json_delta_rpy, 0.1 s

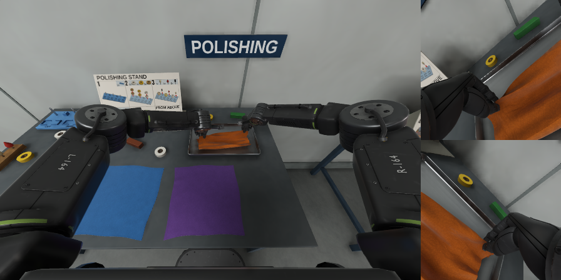R 669 -179 48, 0 0 -100, 100 9 0, 0, tips 12 31 105, 18 43 106, 3 41 106, -11 38 102, -23 40 91. L 631 31 48, 0 0 -100, -99 -13 0, 1, tips 13 -29 105, 18 -43 106, 3 -42 106, -11 -39 103, -24 -40 92. Base. Head 0 48. Camera 134 -1 566, 67 0 -75, 0 -100 0

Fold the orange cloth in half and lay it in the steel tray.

{"right": {"position": {"x": 2.2, "y": 0.1, "z": 7.8}, "rotation": {"roll": 0.0, "pitch": -0.5, "yaw": -0.5}}, "left": {"position": {"x": 3.7, "y": 0.0, "z": 8.1}, "rotation": {"roll": 0.0, "pitch": -0.6, "yaw": -0.6}, "grip": 0.00}}
